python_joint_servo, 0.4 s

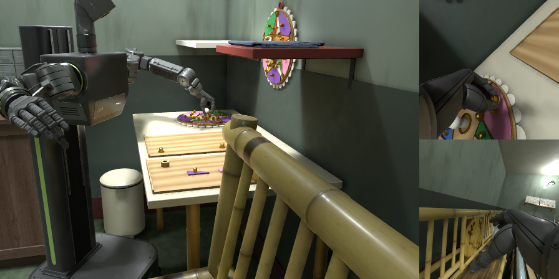R joints 114 125 -96 122 52 -37 61, 389 -576 259, 72 1 -69, 53 -65 54, 81, tips 13 -10 103, 18 89 104, 3 90 105, -11 90 102, -24 88 86. L joints 79 118 -94 127 56 -49 54, 329 515 67, 1 0 -100, -87 -50 -1, 10, tips 12 -27 105, 20 -48 106, 5 -50 105, -8 -34 52, -18 -33 48. Torso joints 576. Base. Camera 815 -1084 437, -27 92 -29, 96 29 1
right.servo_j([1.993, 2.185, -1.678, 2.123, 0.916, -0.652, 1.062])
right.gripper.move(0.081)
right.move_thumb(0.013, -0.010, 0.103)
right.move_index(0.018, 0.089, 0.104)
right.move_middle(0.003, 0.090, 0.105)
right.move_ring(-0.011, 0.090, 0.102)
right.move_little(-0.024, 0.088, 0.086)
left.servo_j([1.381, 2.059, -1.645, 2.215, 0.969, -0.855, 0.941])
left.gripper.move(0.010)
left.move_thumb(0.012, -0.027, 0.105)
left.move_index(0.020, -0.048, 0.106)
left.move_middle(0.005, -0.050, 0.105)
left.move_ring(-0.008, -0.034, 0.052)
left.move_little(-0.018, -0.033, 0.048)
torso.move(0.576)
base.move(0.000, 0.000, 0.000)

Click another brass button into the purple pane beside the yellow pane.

right.servo_j([1.993, 2.184, -1.679, 2.123, 0.915, -0.653, 1.063])
left.servo_j([1.399, 2.278, -1.693, 2.140, 0.941, -0.900, 1.080])
left.gripper.move(0.000)
left.move_thumb(0.013, -0.035, 0.103)
left.move_index(0.019, -0.043, 0.104)
left.move_middle(0.005, -0.049, 0.105)
left.move_ring(-0.008, -0.034, 0.053)
